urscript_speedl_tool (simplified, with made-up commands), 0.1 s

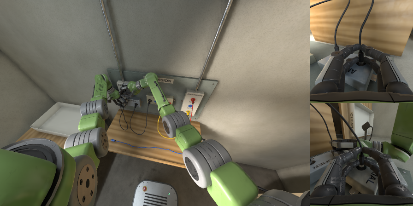R -229 502 552, -83 54 14, -53 -84 7, 0, tips 19 -6 147, 18 8 147, -18 12 146, -18 -11 146. L -253 645 562, 43 90 -10, -87 44 22, 0, tips 18 4 146, 18 -10 148, -18 -12 146, -18 11 146. Base. Head 9 48. Camera 828, 0 74 67, 100 0 0

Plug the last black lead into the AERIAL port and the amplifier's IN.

right: speedl(in_tool([0.000, 0.000, 0.000, 0.00, 0.00, 0.00]), a=5)
right: rq_move(255)
right: set_thumb([0.000, 0.000, 0.000])
right: set_index([0.000, 0.000, 0.000])
right: set_middle([0.000, 0.000, 0.000])
right: set_ring([0.000, 0.000, 0.000])
left: speedl(in_tool([0.000, 0.000, 0.000, 0.00, 0.00, 0.00]), a=5)
left: rq_move(255)
left: set_thumb([0.000, 0.000, 0.000])
left: set_index([0.000, 0.000, 0.000])
left: set_middle([0.000, 0.000, 0.000])
left: set_ring([0.000, 0.000, 0.000])
set_base([0.000, 0.000, 0.00])
set_head([0.00, 0.00])
